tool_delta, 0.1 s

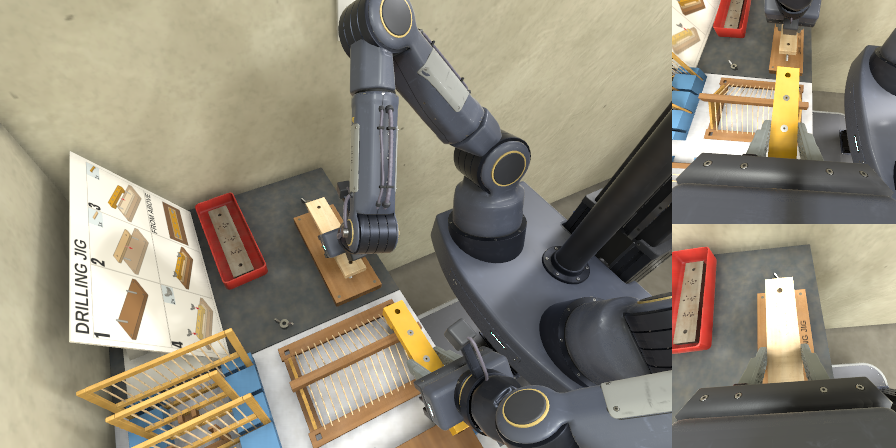R -6 647 475, -25 81 54, 91 0 42, 47. L 128 565 184, -26 78 57, 91 0 42, 36. Base. Camera 1530, -1 78 62, 100 2 0

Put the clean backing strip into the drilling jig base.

R497500502500500500491 L500500500500500500490 B500500500
